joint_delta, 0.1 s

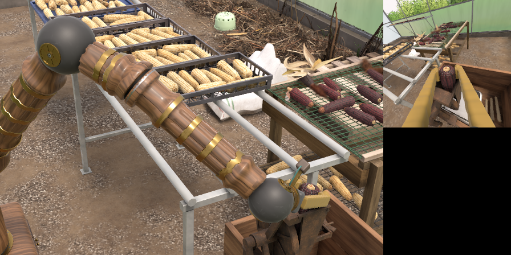R joints 51 36 88 67 69 -111, 841 -570 1048, 73 47 -51, 49 -87 -10, 55. Camera 63 -1459 1923, 38 77 -51, 90 -44 0

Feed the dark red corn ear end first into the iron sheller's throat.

R500500500499500501513
